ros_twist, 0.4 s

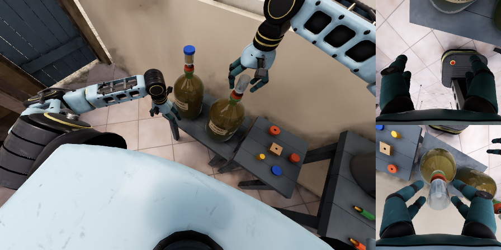R 484 -12 329, 2 1 -100, -21 98 1, 52, tips 18 -34 131, 19 35 131, -19 34 131, -19 -34 131. L 350 258 120, 0 0 -100, 0 -100 0, 112, tips 19 66 131, 19 -66 131, -19 -66 131, -19 66 131. Base. Camera 110 27 653, 41 19 -89, 42 -91 0

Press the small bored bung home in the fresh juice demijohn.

right_twist: {linear: {x: -0.001, y: 0.000, z: -0.092}, angular: {x: 0.00, y: 0.00, z: 0.00}}
right_gripper: {position: 0.052}
right_thumb: {thumb_x: 0.000, thumb_y: 0.000, thumb_z: 0.000}
right_index: {index_x: 0.000, index_y: 0.000, index_z: 0.000}
right_middle: {middle_x: 0.000, middle_y: 0.000, middle_z: 0.000}
right_ring: {ring_x: 0.000, ring_y: 0.000, ring_z: 0.000}
left_twist: {linear: {x: 0.000, y: 0.000, z: 0.000}, angular: {x: 0.00, y: 0.00, z: 0.00}}
left_gripper: {position: 0.112}
left_thumb: {thumb_x: 0.000, thumb_y: 0.000, thumb_z: 0.000}
left_index: {index_x: 0.000, index_y: 0.000, index_z: 0.000}
left_middle: {middle_x: 0.000, middle_y: 0.000, middle_z: 0.000}
left_ring: {ring_x: 0.000, ring_y: 0.000, ring_z: 0.000}
cmd_vel: {linear: {x: 0.000, y: 0.000}, angular: {z: 0.000}}
